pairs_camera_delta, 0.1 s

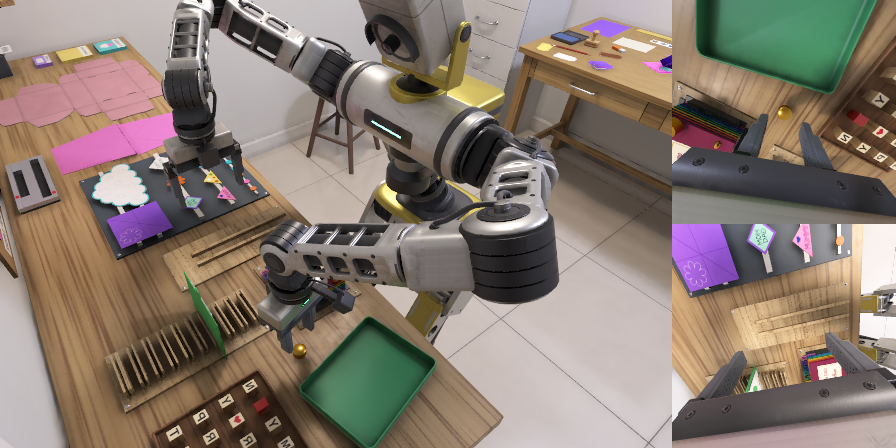R -243 -68 865, 1 73 68, 81 -40 43, 110. L -64 185 748, 0 73 68, -61 54 -58, 44. Base. Camera 697, 0 -73 -68

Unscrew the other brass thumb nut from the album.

L: position x=+4 y=-22 z=-11 rotation rx=+0.1 ry=+13.6 rz=+12.6 | base forward=+0 left=+0 turn_left=+0.0
